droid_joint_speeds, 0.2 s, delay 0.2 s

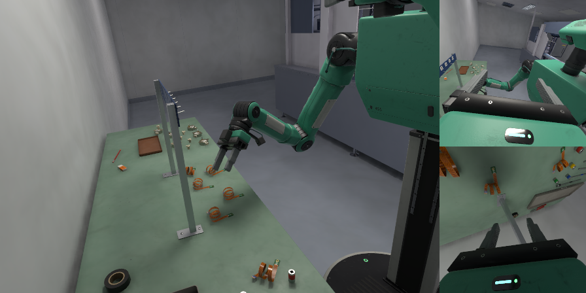R joints 7 25 0 123 38 -76 16, 581 -273 175, 69 33 -64, -16 94 31, 61. L joints 65 29 -26 115 -46 70 -26, 397 49 610, -43 -90 -10, -90 44 -1, 110. Torso joints 705. Camera 915 474 596, -38 -84 -39, -89 45 -11

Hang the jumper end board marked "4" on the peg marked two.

[0.30, -0.14, -0.67, -0.17, -0.31, -0.18, -0.16, 0.47, 0.00, 0.00, 0.00, 0.00, 0.00, 0.00, 0.00, 0.00, 0.000]
